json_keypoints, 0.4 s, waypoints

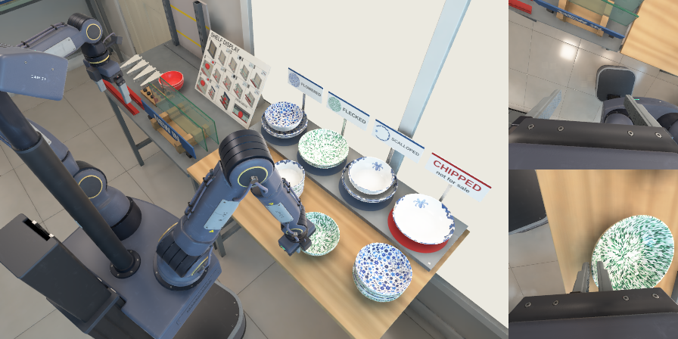R 324 -396 58, 18 -4 -98, 95 -26 18, 12. L 330 308 383, 0 0 -100, 0 -100 0, 110. Base. Camera -150 -604 1084, 50 38 -78, 56 -83 -5
{"right": {"points": [302.1, -391.0, 175.9, 308.1, -392.0, 54.9, 339.0, -400.3, 60.9]}, "left": {"points": [329.8, 307.6, 502.9, 329.6, 242.5, 382.9, 329.6, 372.5, 382.8]}, "base": [0.0, 0.0, 0.000]}

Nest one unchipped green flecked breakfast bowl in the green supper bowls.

{"right": {"points": [302.0, -391.5, 176.2, 313.7, -394.0, 56.4, 333.2, -399.3, 60.1]}, "left": {"points": [329.8, 307.5, 502.9, 329.7, 242.4, 382.9, 329.7, 372.4, 382.8]}, "base": [0.0, 0.0, 0.001]}
